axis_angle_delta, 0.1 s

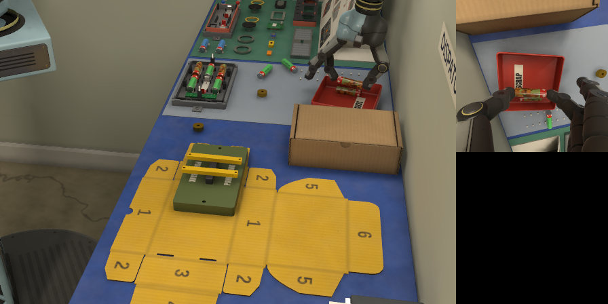R 849 -233 902, -8 8 -99, -71 70 11, 59, tips 0 -45 176, 30 94 177, 0 38 178, -30 102 174. Base. Camera 18 -1348 1610, 34 75 -57, 91 -41 0

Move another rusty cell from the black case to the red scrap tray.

position: 0.6 0.8 -0.5; gripper: 4.5; thumb: 0.0 1.3 -0.2; index: 0.0 0.0 0.0; middle: 0.0 -1.7 -0.4; ring: 0.0 0.6 -0.4
base: 0.0 0.0 0.0
